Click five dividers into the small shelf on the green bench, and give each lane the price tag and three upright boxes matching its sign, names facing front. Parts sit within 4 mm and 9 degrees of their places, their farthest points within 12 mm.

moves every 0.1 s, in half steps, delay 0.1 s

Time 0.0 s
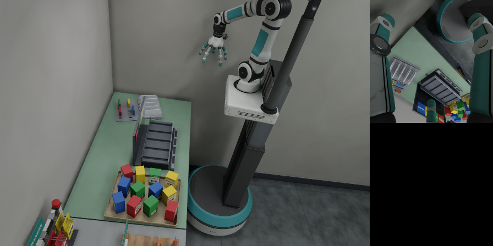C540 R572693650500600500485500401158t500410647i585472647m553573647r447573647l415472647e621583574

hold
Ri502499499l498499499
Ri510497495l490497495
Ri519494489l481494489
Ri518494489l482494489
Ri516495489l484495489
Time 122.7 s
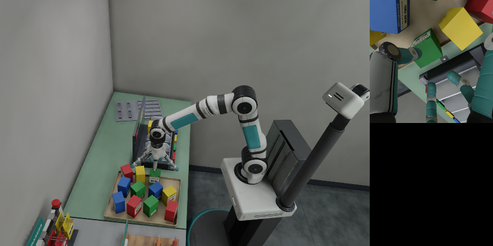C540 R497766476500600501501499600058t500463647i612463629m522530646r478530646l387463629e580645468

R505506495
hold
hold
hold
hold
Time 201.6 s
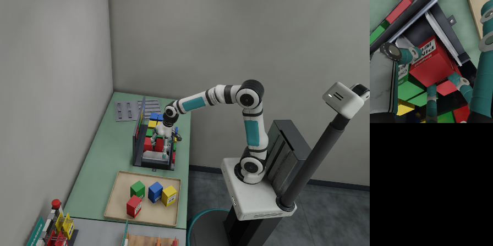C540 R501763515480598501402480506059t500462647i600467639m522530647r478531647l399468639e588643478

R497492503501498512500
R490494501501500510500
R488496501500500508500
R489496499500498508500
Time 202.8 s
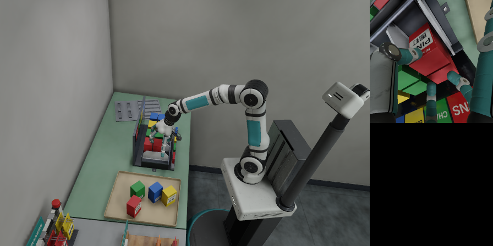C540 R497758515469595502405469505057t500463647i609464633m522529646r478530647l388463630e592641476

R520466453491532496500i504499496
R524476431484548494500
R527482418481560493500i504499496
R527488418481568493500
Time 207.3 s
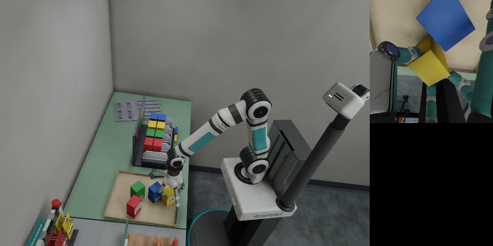C540 R519776446500600500577500563061t500461647i607465634m522531646r478531647l395466636e590641459

R507496471i498501502l502501501
R506504476i500500499
R503510487
R501508498
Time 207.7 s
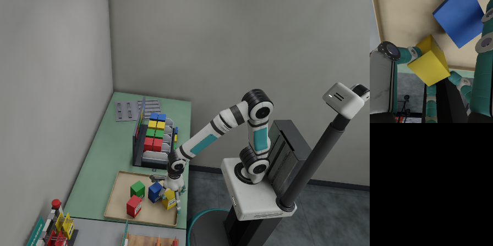C540 R520775440500600501578500563061t500461647i605466636m522531646r478531647l398467638e590641458

hold
hold
hold
hold
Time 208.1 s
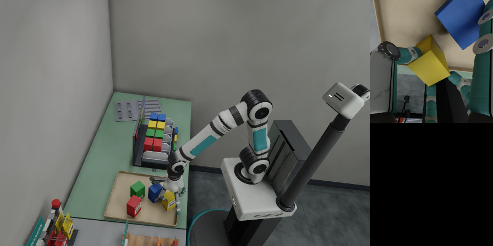C540 R519776440499600501577500563061t500461647i604467637m522531646r478531647l399467638e590642458

Rt500503499i504499497r502497499
R503500503t500501500i501500499m500499500r501499500
Rt500499500i500500501m500501500r500501500
R503496503r499501500
R502484501t500499500m501501500r499501500
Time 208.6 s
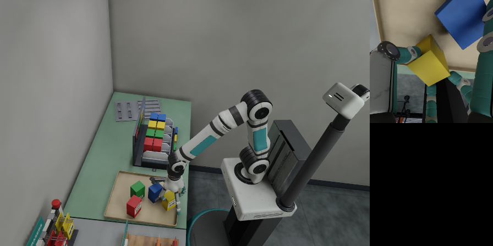C540 R520776440499600500577500563062t500460647i605466636m522531647r477531647l399467638e590642458

R500468500t500501500i508497492m500498500r501499500l489496491
R500456500500494500500t500505499i509497492m499497500r503496499l490497493
R502452501500484500500i507498494m498497499l496499497
R502458499500466500500i502499498m498497499l504501503
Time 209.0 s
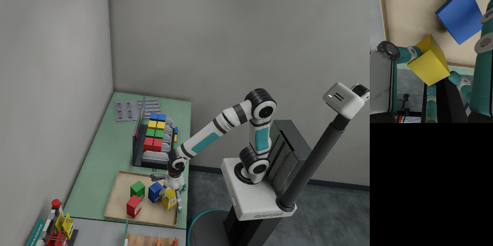C540 R520770440499600500575500566061t500461647i607465635m523531647r478531647l389464631e593640459

R502468499500448500500r502496499
R501474498500432500500i501500499l504501504
R501478498500424500500t500504499i501500499l503501503
R496486499499422498500l504501503
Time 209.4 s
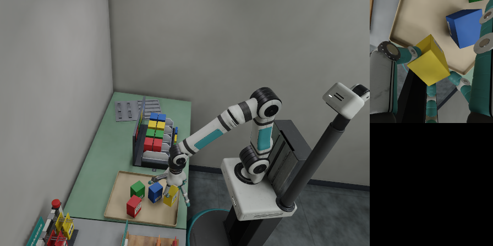C540 R520763439499600500543500590060t500461647i605466637m522531646r478531647l394465635e598639460

R488496501499422498500l500501500
R488506503500420500500l500500499
R494514508498420501500l501500500
R500518508498422501500
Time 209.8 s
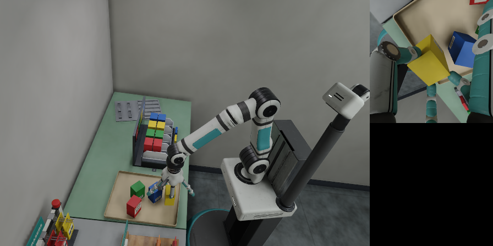C540 R518763439500600500486500599060t500461647i603467638m522531646r478531647l397467637e597639460

R504520507500428500500
R505518505500442500500
R505514503500458500500
R503506503500478500500
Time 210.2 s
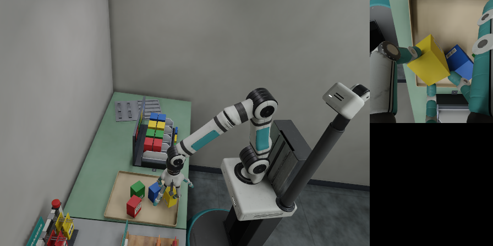C540 R518768440500600500442500581060t500461647i603467638m522531646r478531647l398467637e595640459

hold
hold
hold
R504486507
R508476512
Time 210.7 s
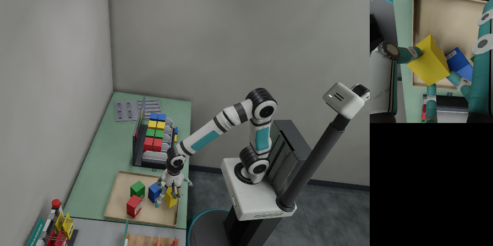C540 R518768440500600500437500578060t500461647i603467638m522531646r478531647l398467637e594640459

R512482522501498502500
R516496529
R515510525
R508516514
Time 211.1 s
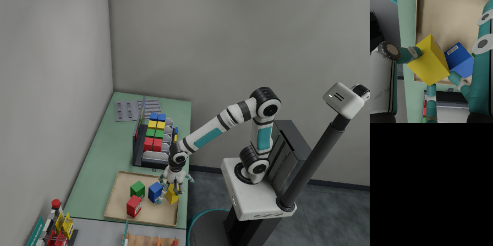C540 R520765444500600500436500577060t500461647i603467638m522531646r478531647l398466637e599639461

R504514507
hold
hold
hold
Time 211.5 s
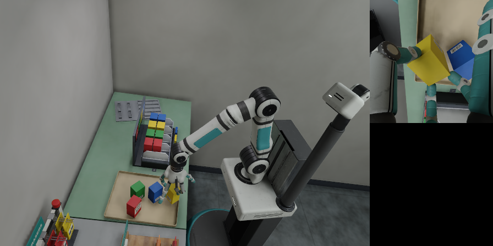C540 R521768445500600500436500577060t500461647i603467638m522531646r478531647l398466637e598639461

R501496502500484500500
R501494502500466500500
R503492503500446500500
R503490503500434500500
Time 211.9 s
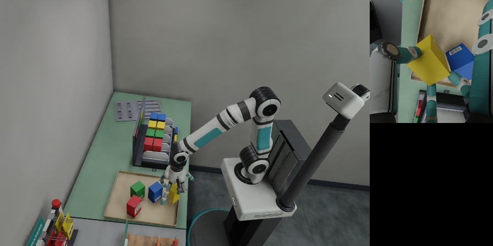C540 R521767445500600500421500561060t500461647i603467638m522531646r478531647l398466637e598639461

R505490503500426500500
R505490503500424500500
R505492503499424498500
R505494503499424498500
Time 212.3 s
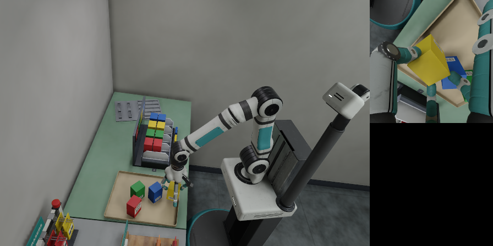C540 R522766446500600500401500517060t500461647i603467638m522531646r478531647l398466637e600639461

R505494503500424500500
R507496502500424500500
R507496502500424500500
R507498502500424500500
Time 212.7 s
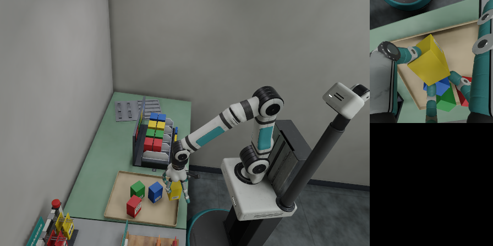C540 R523765446500600500410500456060t500461647i603467638m522531646r478531647l398466637e601639462

R507500504500422500500
R507502504500422500500
R507502504500424500500
R507502504500424500500
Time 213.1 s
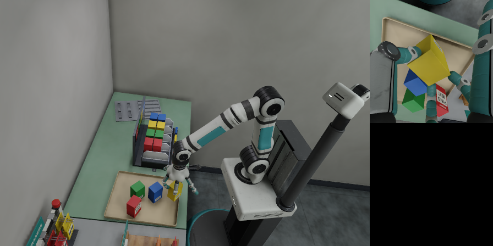C540 R524765446500600500443500418060t500461647i603467638m522531646r478531647l398466637e602639462

R505500505500424500500
R504500507500424500500
R504502507500424500500
R504502507500422500500
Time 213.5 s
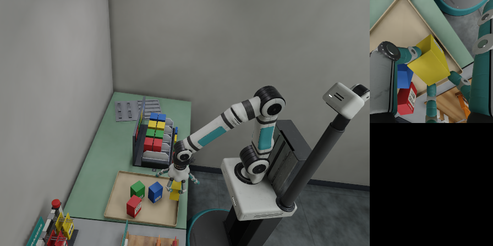C540 R525766447500600500495500400060t500461647i603467638m522531646r478531647l398466637e602638462

R502502508500422500500
R502504508500424500500
R502506506500426500500
R504506505500430500500
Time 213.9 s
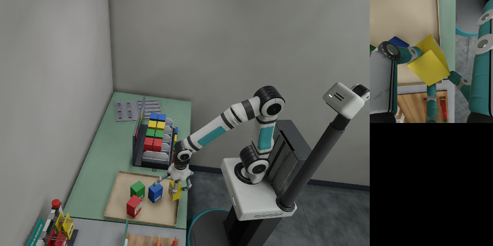C540 R525767448500600500549500413060t500461647i603467638m522531646r478531647l398466637e602639462

R503506503500444500500
R501504504500462500500
R501502502500480500500
hold
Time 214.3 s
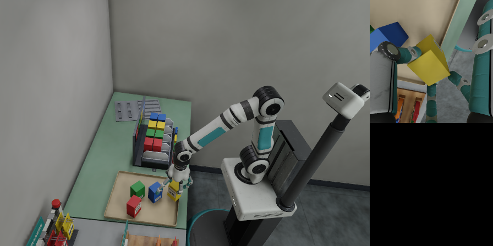C540 R526768448500600501577500436060t500461647i603467638m522531646r478531647l398466637e601639462

hold
hold
R501496502498516501500
R501496502498536501500
R501496502500554500500
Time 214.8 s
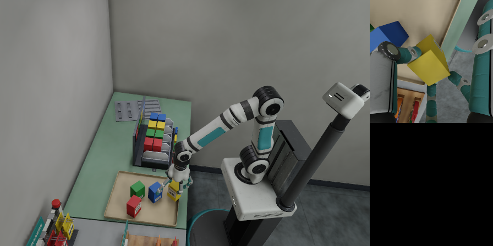C540 R526768448500600500575500434060t500461647i603467638m522531646r478531647l398466637e601639462

R502496501500568500500
R502496501500576500500
R501496502500578500500
R501498502500578500500
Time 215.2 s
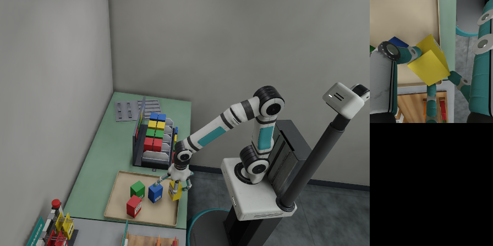C540 R526768448500600500537500407060t500461647i603467638m522531646r478531647l398466637e602639462

R501498502500578500500
R501498502500578500500
R500498500501578502500
R500500500501578502500
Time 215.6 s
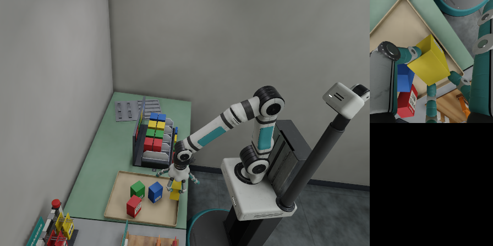C540 R525767448500600500481500402060t500461647i603467638m522531646r478531647l398466637e602639462

R500500500500578500500
R501500502498578501500
R501498502498578501500
R501498502500578500500
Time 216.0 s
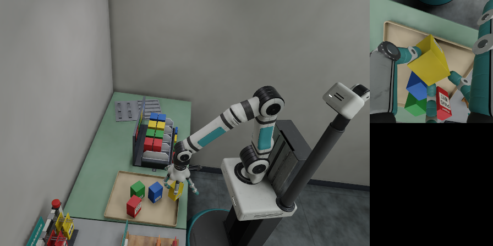C540 R525768448500600500430500428060t500461647i603467638m522531646r478531647l398466637e602639462

R500498500500578500500
R500500500500578500500
R500498500500578500500
R501500502500578500500
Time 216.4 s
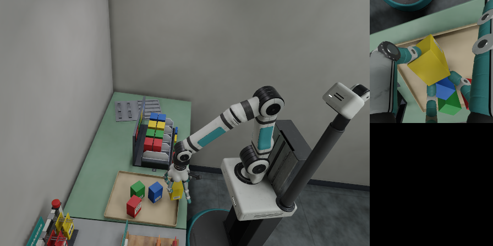C540 R525768448500600501401500485060t500461647i603467638m522531646r478531647l398466637e601639462

R501500502500578500500
R501500502498576501500
R500500500498572501500
R501500502500558500500
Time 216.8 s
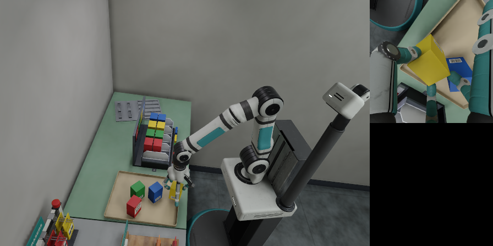C540 R525768448500600500406500534060t500461647i603467638m522531646r478531647l398466637e601639462

R501500502500540500500
R501498502501522502500
hold
R501498502500500500500
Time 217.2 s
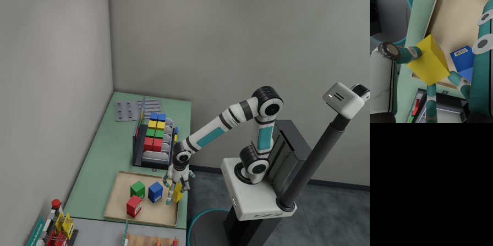C540 R525768447500600500422500562060t500461647i603467638m522531646r478531647l398466637e601639462

hold
R501498502500498500500
R502494501500484500500
R502490501500466500500
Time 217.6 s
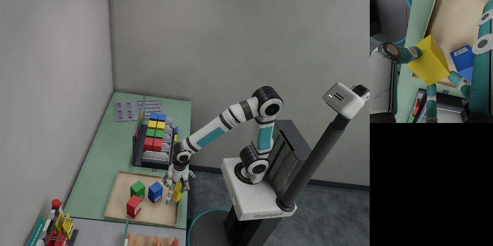C540 R525768447500600501421500562060t500461647i603467638m522531646r478531647l398466637e600639462

R502488501500446500500
R503486503500432500500
R503486503499424498500
R503486503499422498500m499496499r501498499
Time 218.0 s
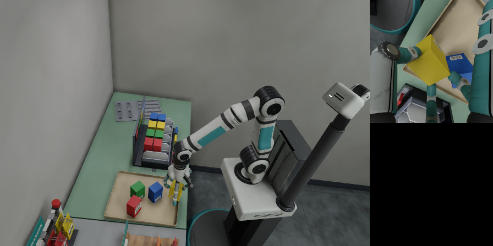C540 R525766447500600501405500530060t500461647i603467638m522531646r478531647l398466637e602638462

R502486501500422500500
R505486503500422500500
R507488504500422500500
R508490506499422498500
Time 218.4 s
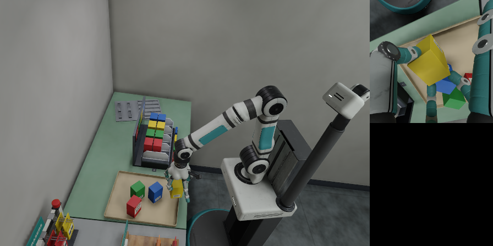C540 R526763448500600501404500473060t500461647i603467638m523530646r478531647l398466637e605638462

R507494509499422498500
R505498509500422500500
R505500509500422500500
R505502511500422500500
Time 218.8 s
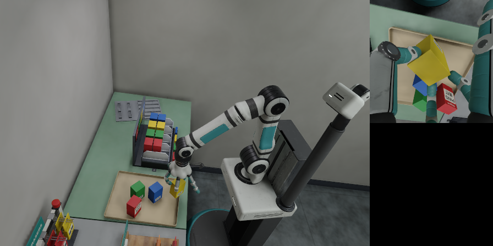C540 R527762449500600501434501425060t500461647i603467638m523530646r478531647l398466637e606638463

R505506511500422500500
R503508510500420500500
R502508508500420500500
R502508508500422500500
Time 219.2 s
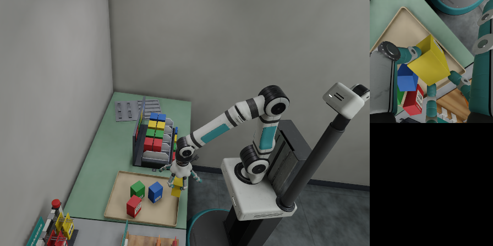C540 R527764451500600501493501400060t500461647i603467638m523530646r478531647l398466637e606638463

R502510508500422500500
R500510506500422500500
R501510504500424500500
R501512502500428500500m498498499r501497499
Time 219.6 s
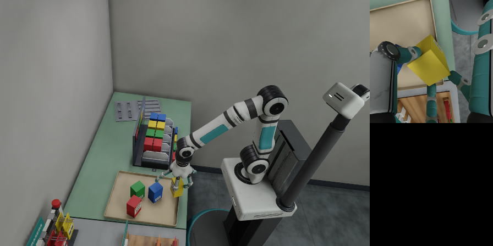C540 R527766452500600501542501409060t500461647i603467638m523530646r478531647l398466637e605638463

R502512501500442500500
R501508502500460500500
R501502502500480500500
hold
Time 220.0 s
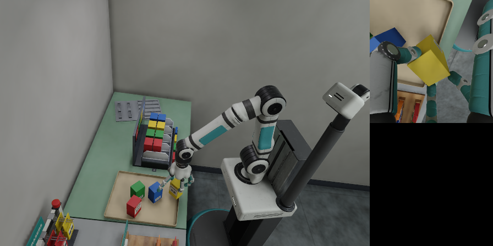C540 R527768452500600501576501435060t500461647i603467638m522530646r478530647l398466637e603638463

hold
R502484501498508501500
R502472501498518501500
R501472502500538500500
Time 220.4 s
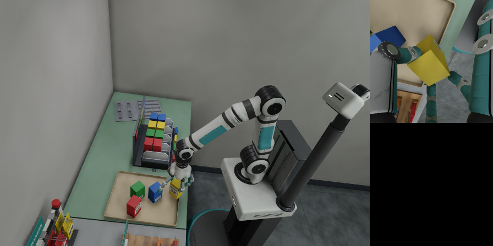C540 R527767452500600500577500436060t500461647i603467638m522531646r478530647l398466637e604638463

R501478502500556500500
R500482500500570500500
R500482500500578500500
R500484500500580500500
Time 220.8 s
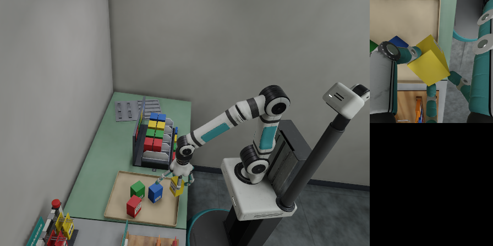C540 R527762451500600500548500412060t500461647i603467638m522531646r478530647l398466637e608638463

R500486500500580500500
R501488498500580500500
R500490494500582500500
R500498492501582502500
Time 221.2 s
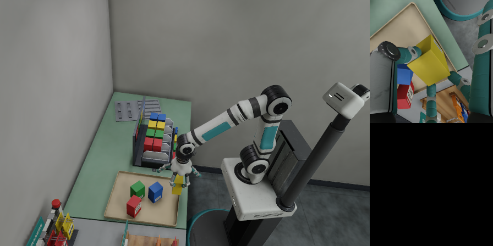C540 R527759451500600501491501400060t500461647i603467638m522531646r478530647l398466637e609638464

R500506494501582502500
R499510498498582501500
R500510500498582501500
R501510502500582500500
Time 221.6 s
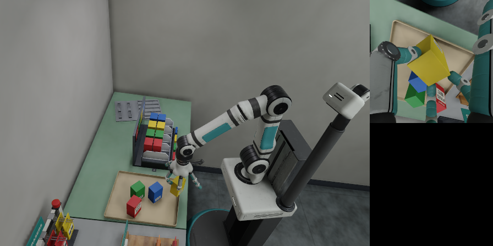C540 R527760449499600501436500424060t500461647i603467638m522531646r478530647l398466637e609638463

R501512504500580500500
R499512504498580501500
R500512506498582501500
R500512506500582500500
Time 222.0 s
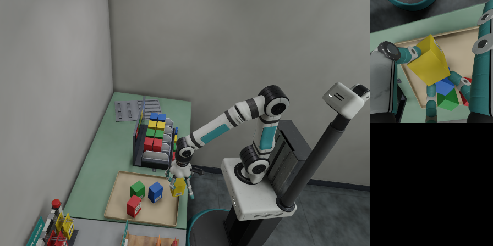C540 R527763449500600501404500473060t500461647i603467638m522531646r478530647l398466637e606638463

R502512506500582500500
R502514506500580500500
R502514506500576500500
R499512504500560500500
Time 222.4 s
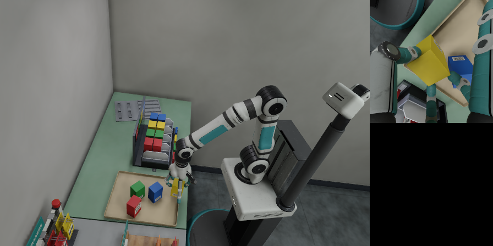C540 R527766450500600501405500532060t500461647i603467638m522531646r478530647l398466637e604638463

R501508502500542500500
R501504502500522500500
R501500502501508502500
R501498502
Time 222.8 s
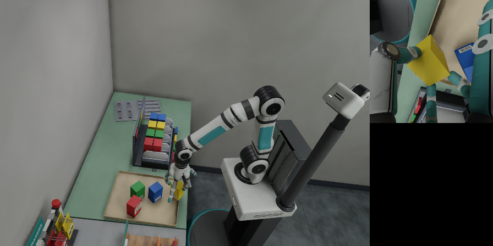C540 R527768451501600501421500561060t500461647i603467638m522531646r478530647l398466637e602639462

hold
R501498502498496501500
R501496502498482499500
R501492502499466498500
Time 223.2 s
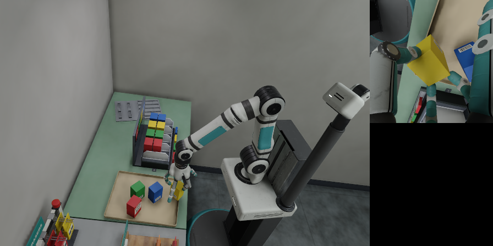C540 R527768451500600501421500561060t500461647i603467638m522531646r478530647l398466637e602638462

R501490502500446500500
R501490504500430500500
R504490505500424500500
R502492506500422500500
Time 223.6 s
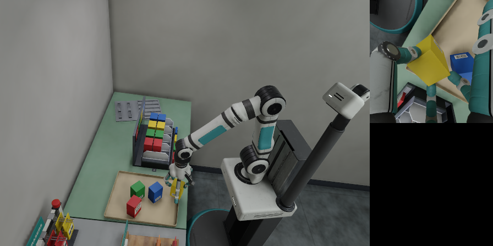C540 R527767451500600501404500529060t500461647i603467638m522531646r478530647l398466637e603638463

R504496505499420498500
R504498507499420498500m500497500r501498500
R504500507500422500500
R504500507500422500500
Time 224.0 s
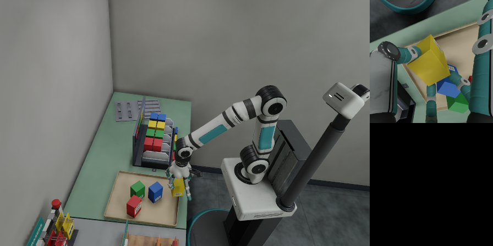C540 R527766452501600501404501471060t500461647i603467638m522531646r478531647l398466637e604638463

R504500507500420500500
R504502507500420500500
R505502505500420500500
R505502505499420498500i504498496m499498499l499500500
